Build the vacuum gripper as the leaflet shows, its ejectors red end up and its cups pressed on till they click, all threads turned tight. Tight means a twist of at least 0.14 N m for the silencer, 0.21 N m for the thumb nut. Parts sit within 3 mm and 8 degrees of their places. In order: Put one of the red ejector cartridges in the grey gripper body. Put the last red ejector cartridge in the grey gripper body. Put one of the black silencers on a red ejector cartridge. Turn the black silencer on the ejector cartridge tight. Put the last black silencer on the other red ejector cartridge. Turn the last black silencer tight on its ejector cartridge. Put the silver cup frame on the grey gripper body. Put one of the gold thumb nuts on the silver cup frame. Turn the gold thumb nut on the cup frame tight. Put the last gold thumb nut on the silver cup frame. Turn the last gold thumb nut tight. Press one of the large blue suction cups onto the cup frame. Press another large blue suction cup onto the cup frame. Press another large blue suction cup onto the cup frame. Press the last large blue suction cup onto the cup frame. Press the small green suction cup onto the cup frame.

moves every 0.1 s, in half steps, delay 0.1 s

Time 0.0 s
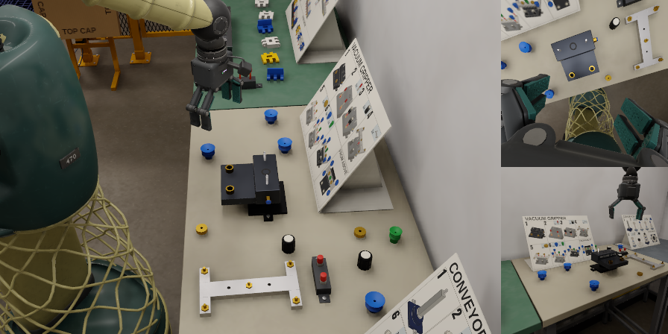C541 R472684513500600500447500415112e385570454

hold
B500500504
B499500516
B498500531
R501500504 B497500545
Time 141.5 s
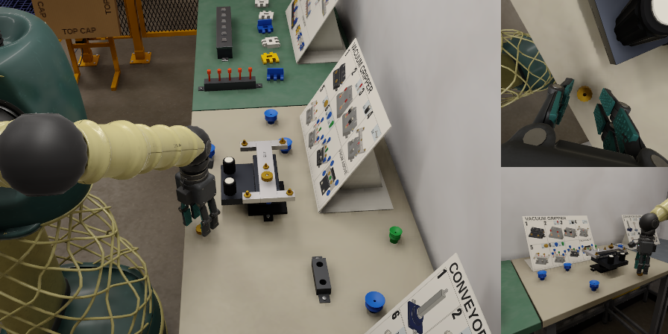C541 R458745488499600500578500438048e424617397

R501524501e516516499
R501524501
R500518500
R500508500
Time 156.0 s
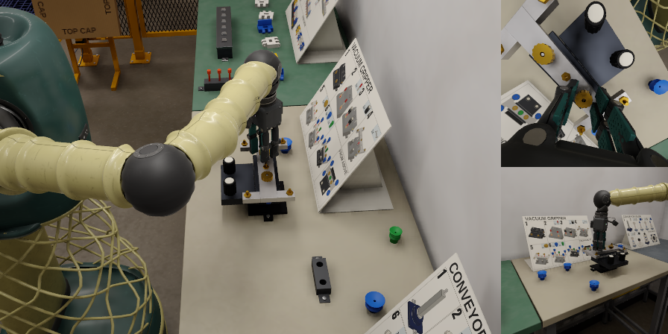C541 R498723527499600499434500575033e456647417

R500500500500426500500e506530495
R499498501500468500500
hold
hold
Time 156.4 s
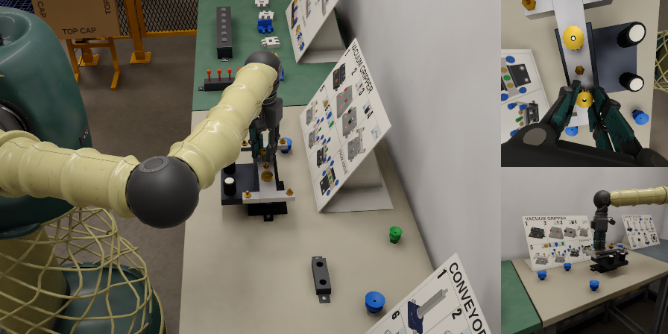C541 R499723527499600500408500540025e457653416

hold
R499500501500544500500e499494501
R499500501500588500500
R499500501500604500500e496478504
R499500501500606500500e497482503
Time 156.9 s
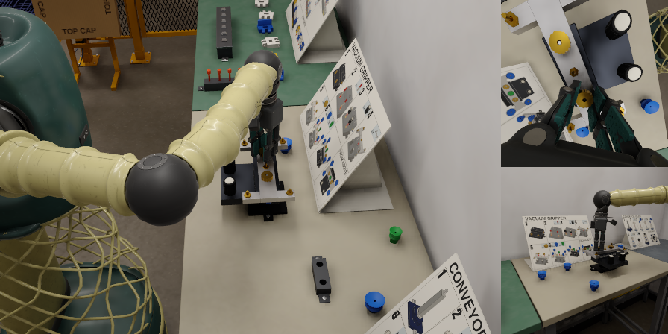C541 R498723527499600500425500567025e457651416

R499500501500606500500
R500500500500604500500e495476507
R500500500500604500500e494480503
R500500500500606500500e495478507
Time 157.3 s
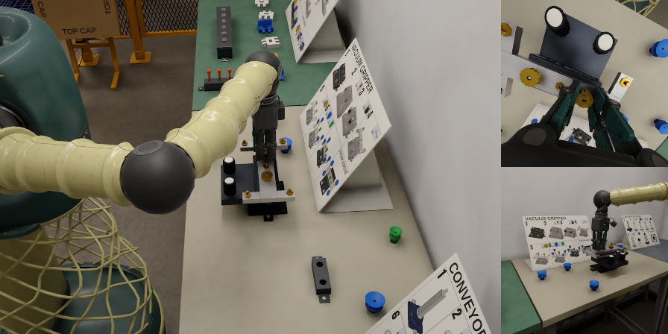C541 R498723527499600499494501600025e456646417

R499500501500606500500
R499500501500606500500e494474508
R499500501500606500500
R500500500500606500500e494474508
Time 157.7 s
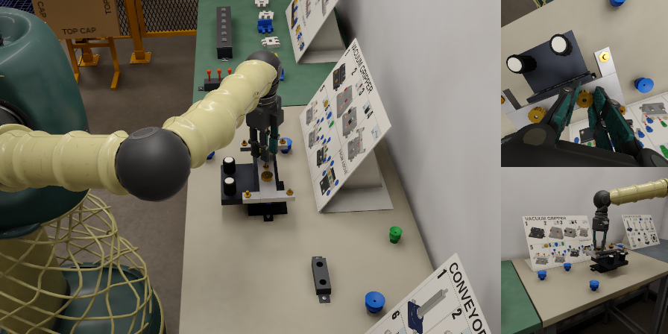C541 R498723527499600499567501574025e455640419

R499500501500606500500
R500500500500606500500e494472511
R499500501500606500500
R499500501500604500500e493472510
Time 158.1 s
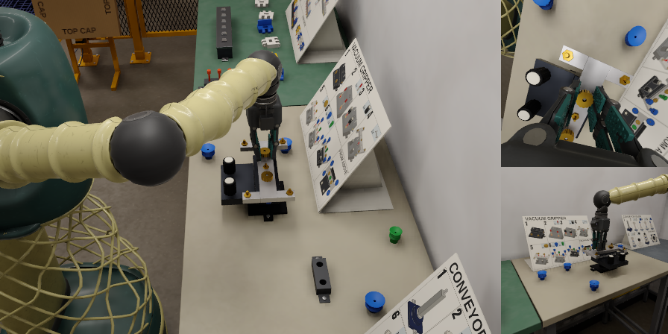C541 R499723527499600500600501505025e453634421

R499500501500604500500
R497500500500606500500e489464515
R497500500500606500500e489464518
R497500500500606500500e489464518
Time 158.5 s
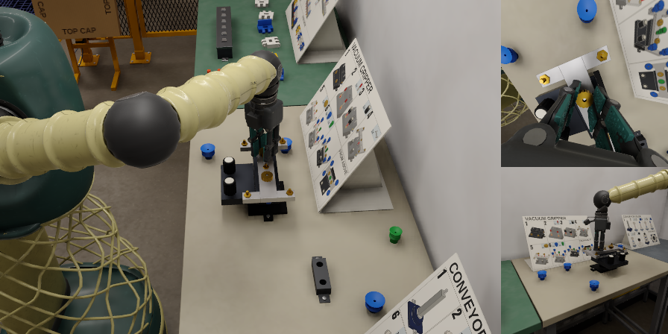C541 R499723527500600500574500433025e451627424

R497500500500608500500
R497500500500610500500e486456526
R497500500500610500500e486460526
R497500500500610500500
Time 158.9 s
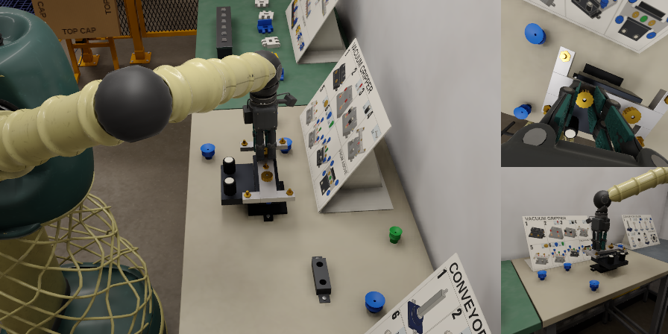C541 R499723527500600500503500400025e449618429

R497500500500610500500e483452535
R497500500500612500500
R497500500501612501500e481450542
R499500501500614500500e480450546
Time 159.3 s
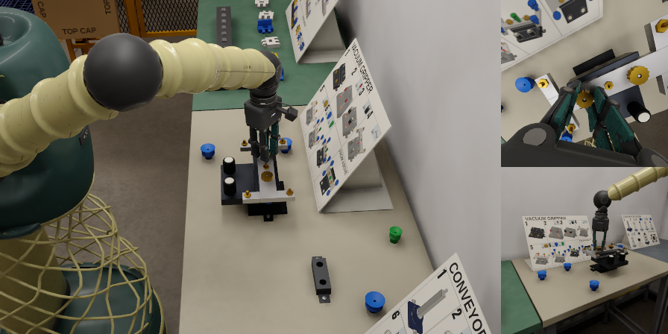C541 R499723527500600500428500430025e445608436

R499500501500616500500
R499500501500614500500e473448560
R499500501500592500500
R499498501500566500500e483468540
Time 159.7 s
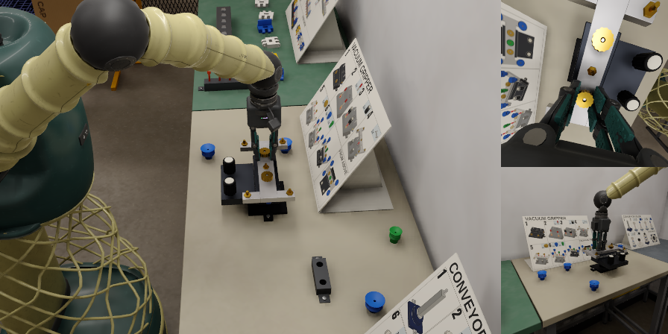C541 R499723527500600500400500508025e440597447

R499498501499554501500
R497498503499552501500e473454574
R499498501499542501500e464448590
hold
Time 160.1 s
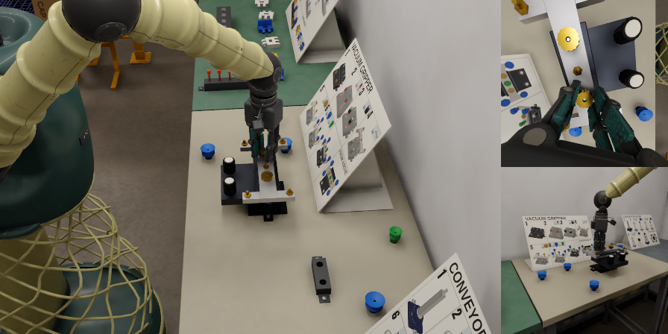C541 R499723527500600501414499552025e436589459

hold
R499498501500500500500
hold
R499498501
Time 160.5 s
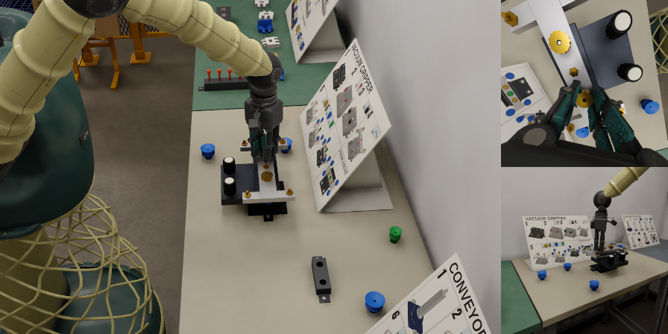C541 R499723527500600500420500559025e433585466

R499498501500498500510
R499498501500498500508
hold
R500500500
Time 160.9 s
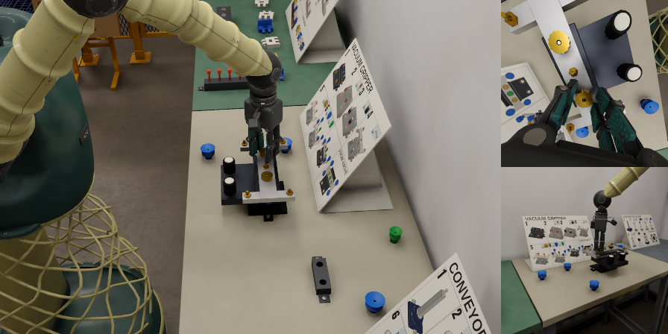C541 R499722527500600500419500559033e433585466

R500500500500478500500
R500500500500434500500
R501500499500400500500e527540429
R501500499500386500500
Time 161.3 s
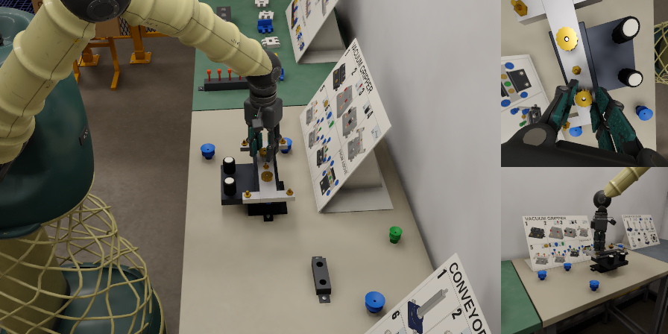C541 R498722527500600500408500540033e434587462

R500500500500384500500e532554422
R499500501500384500500
R500500500500384500500e528558436
R500502500500384500500
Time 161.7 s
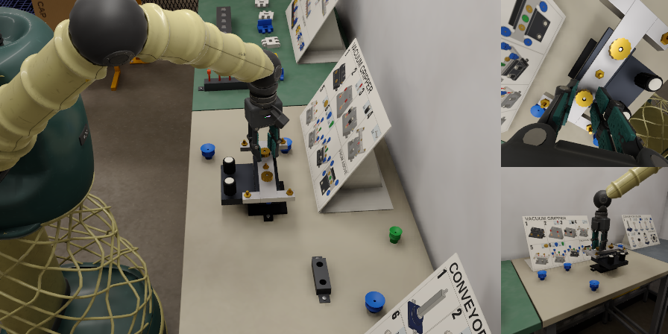C541 R499722527500600500410500457033e441598446

R500502500500386500500e525556447
R499500501500388500500
R499500501500388500500e520552460
R499500501500390500500e519552464
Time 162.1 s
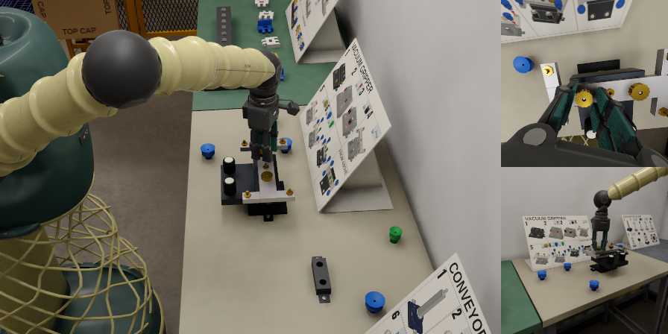C541 R499723527500600500474500404033e446609435

R500500500500390500500e517550468
R501500501500390500500e515546472
R500500503500390500500e515544475
R499500501500392500500e512542478
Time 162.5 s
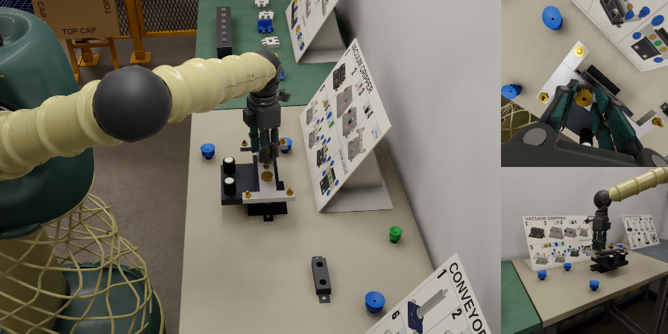C541 R499723527500600500553500415033e449620427

R500502500499394499500e512540481
R500502500499394499500
R500500500500394500500e509534483
R499500501500394500500e509538483
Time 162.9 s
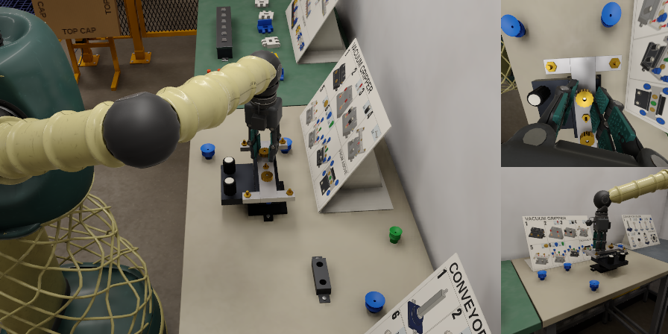C541 R499723527500600499598500479033e452628423

R500500500500394500500
R500500500500394500500e509532489
R500498503500396500500e509534489
R499502501500396500500e509534489
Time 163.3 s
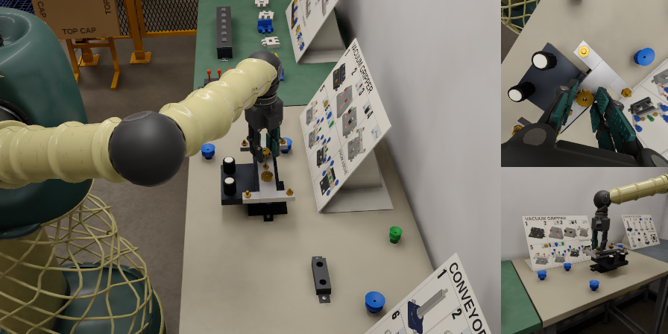C541 R499723527500600500583500555033e453635420

R500502500500394500500
R500500500499394499500e506528492
R499500501499394499500
R499500501500394500500e506530492
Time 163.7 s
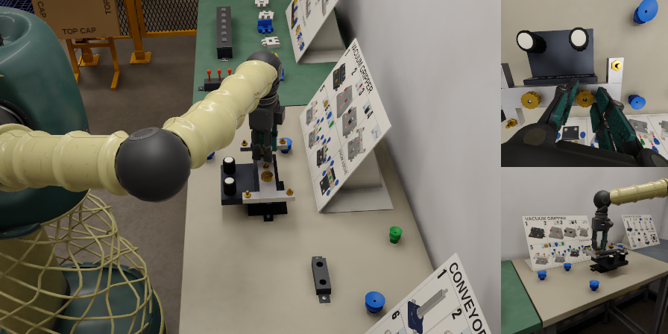C541 R499723527500600499520501598033e455642418

R500500500500396500500
R500500500500396500500e505526493
R500500500500396500500
R500500500500398500500e505526493
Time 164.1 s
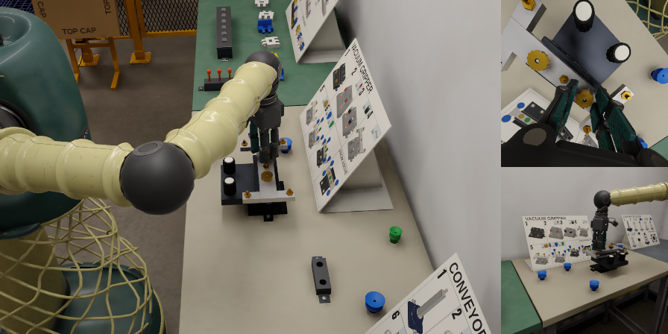C541 R498723527500600500445500583033e456647417

R500500500500418500467e509536498
R499500501500458500500
R499500501500488500500
hold
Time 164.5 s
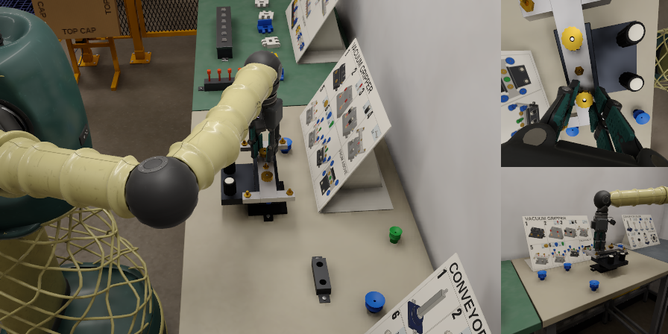C541 R498723527499600500409499541026e457653415

hold
hold
R500500500500544500500e500494503
R500500500500588500500e498486504
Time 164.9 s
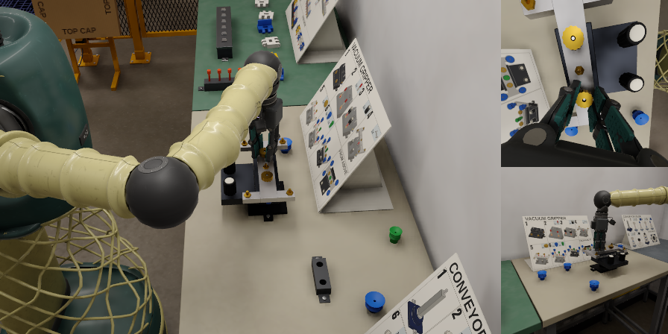C541 R498723527499600500410500543025e457653415

R500500500500604500500e497480506
R500500500500606500500e496478504
R500500500500606500500
R500500500500606500500e495476507
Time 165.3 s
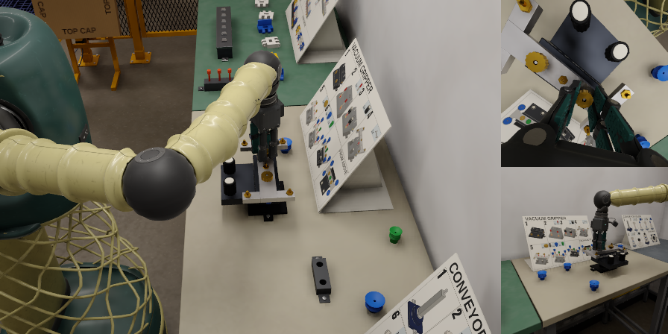C541 R498723527500600500466500594025e456649416

R500500500500606500500
R500498500500606500500e495478507
R500500500500604500500
R500498500500604500500e495476507
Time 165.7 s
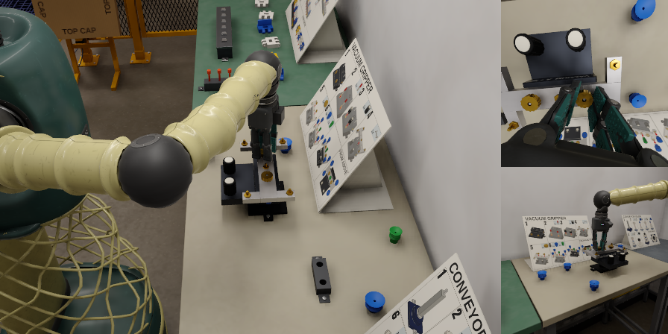C541 R498723527500600500542501591025e455644418

R500498500500606500500
R500498500500606500500e494472508
R499498499500606500500
R499498499500606500500e493470510
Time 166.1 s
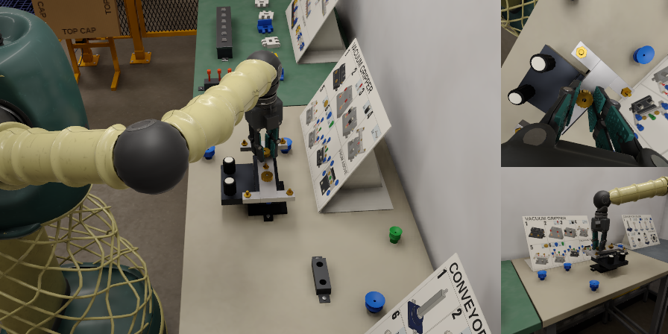C541 R499723527500600500594501534025e454638420

R499498499500606500500
R499498499500606500500e492468515
R499500499500606500500
R499500499500604500500e491466517
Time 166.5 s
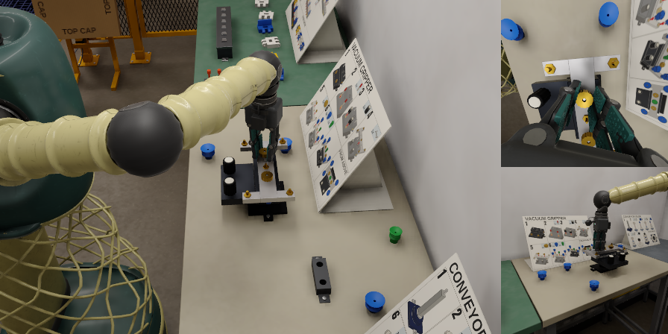C541 R499723527500600500590500457025e452631422

R497500500499604501500e491468517
R497500500500606500500
R497500500500608500500e488460522
R497500500501610501500
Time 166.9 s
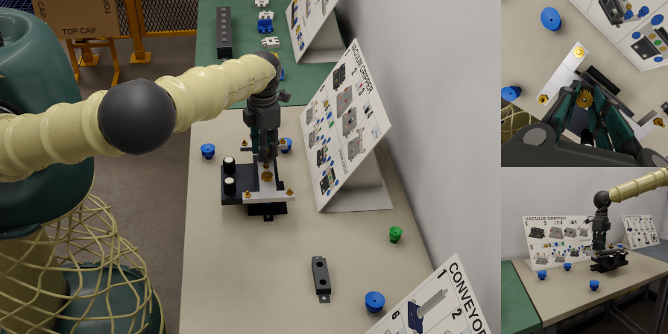C541 R499723527500600500533500406025e450623426

R497500500501610501500e487456528
R497500500500610503500e486456529
R497500500499610501500e484456533
R497500500500612500500
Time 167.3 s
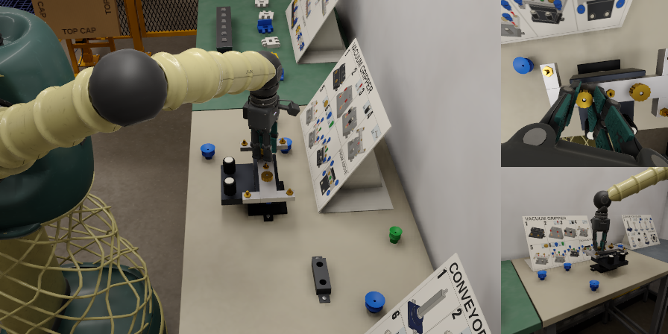C541 R499723527500600500454500411025e447614432

R499500501500614500500e480448543
R499500501499614501500
R499500501499616501500e476446554
R499498501499614501500
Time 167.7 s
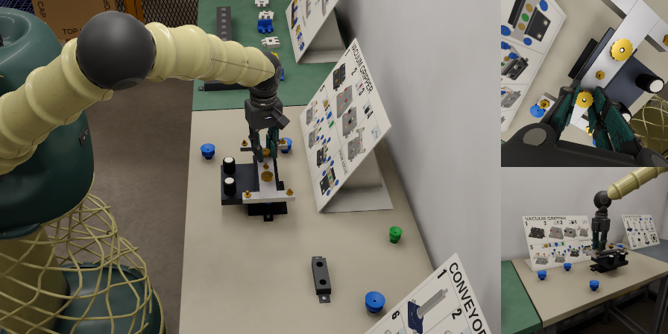C541 R499723527500600500403500476025e443603441

R499498501500592500500e479456549
R499498501500566500500
R500498500500554500500
R499498501499552501500e470452577
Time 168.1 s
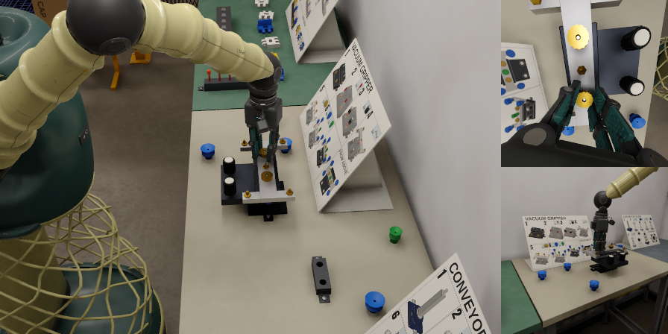C541 R499723527500600500407500538025e439594451

R499498501499542501500e462444595
hold
R500498500499504499500
hold
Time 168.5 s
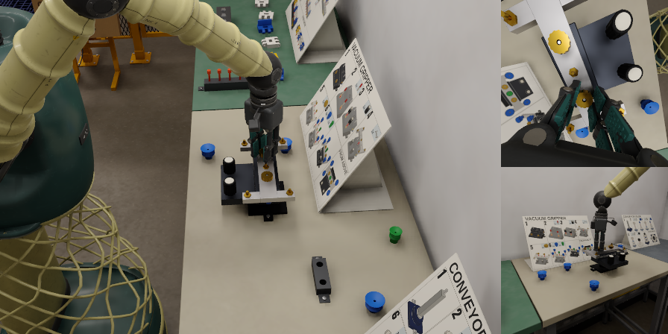C541 R499723527499600500419499559025e434586465

hold
R499500501500500500500
hold
hold
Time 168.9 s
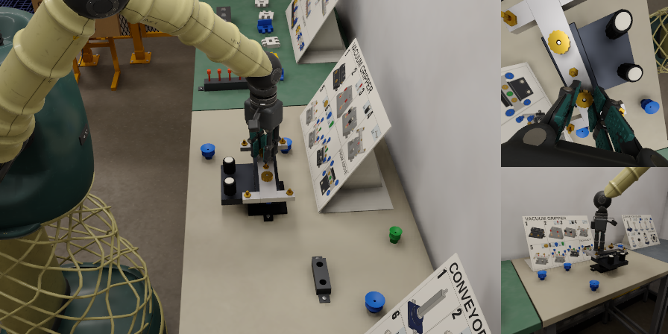C541 R499723527500600500420500559025e433585465

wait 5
R500500500500500500510
R500500500500500500508
hold
hold
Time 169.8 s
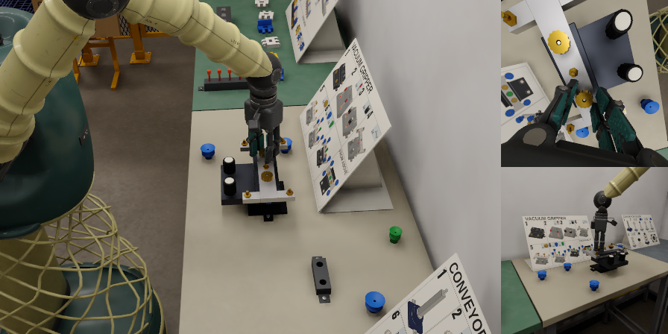C541 R499723527499600500419499559035e433585465

R499498501500492500500
R499496501499452499500
R500496500499408499500e524534437
R501498499500388500500
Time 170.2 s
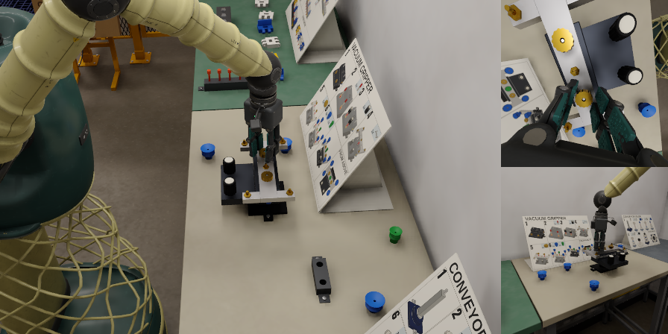C541 R498722527500600500412500547033e434586463

R501502499500384500500e533556424
R500502503500384500500
R500500503500384500500e530558435
R500498500500384500500e528558439
